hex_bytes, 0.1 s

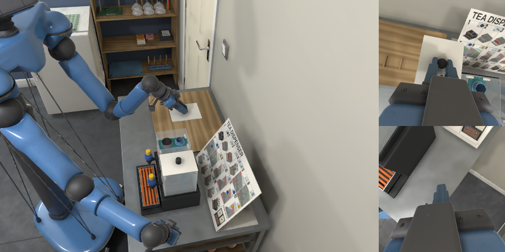R -26 1113 538, 31 82 48, 84 0 -54, 0. L -1 901 1038, 65 75 14, 21 0 -98, 22. Base. Camera 1194, 2 70 72, 100 -3 0

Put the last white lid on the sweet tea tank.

800800800800800800FFA7B88E3759800800800D49800800800
